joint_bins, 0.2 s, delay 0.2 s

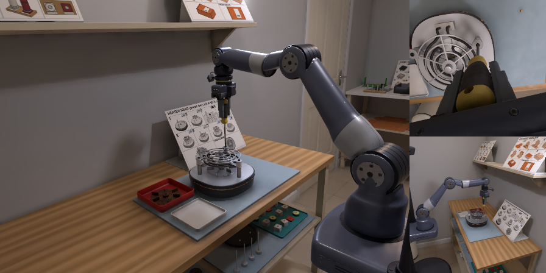R joints 7 49 34 0 96 -14, 651 -73 283, 1 0 -100, 13 -99 0, 33. Torso joints 539. Base. Camera -108 803 571, 67 -67 -31, -72 -69 -5

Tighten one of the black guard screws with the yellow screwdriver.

128 128 128 128 128 145 1 128 128 128 128
